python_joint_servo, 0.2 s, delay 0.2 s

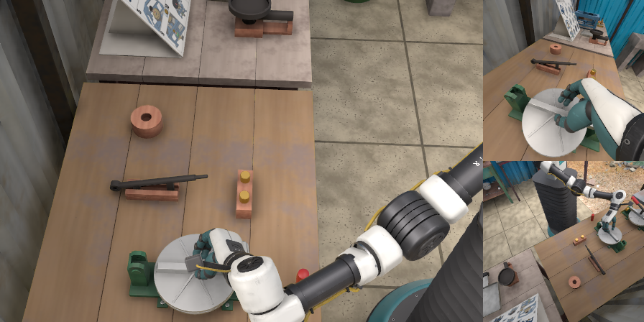R joints 57 -5 39 -49 -94 130, 651 -317 94, 40 -25 -88, -50 -87 2, 26, tips 15 27 124, 24 67 125, 6 67 125, -10 41 65, -22 40 57. Torso joints 329. Base. Camera 827 157 1148, -28 -50 -82, -89 46 1
arm.servo_j([0.992, -0.094, 0.686, -0.863, -1.643, 2.271])
arm.gripper.move(0.026)
arm.move_thumb(0.015, 0.027, 0.124)
arm.move_index(0.024, 0.067, 0.125)
arm.move_middle(0.006, 0.067, 0.125)
arm.move_ring(-0.010, 0.041, 0.065)
arm.move_little(-0.022, 0.040, 0.057)
torso.move(0.329)
base.move(0.000, 0.000, 0.000)

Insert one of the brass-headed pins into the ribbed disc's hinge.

arm.servo_j([1.008, -0.098, 0.769, -0.871, -1.709, 2.199])
arm.move_thumb(0.015, 0.026, 0.124)
arm.move_index(0.024, 0.068, 0.125)
arm.move_middle(0.006, 0.068, 0.125)
arm.move_ring(-0.010, 0.041, 0.066)
arm.move_little(-0.021, 0.040, 0.059)
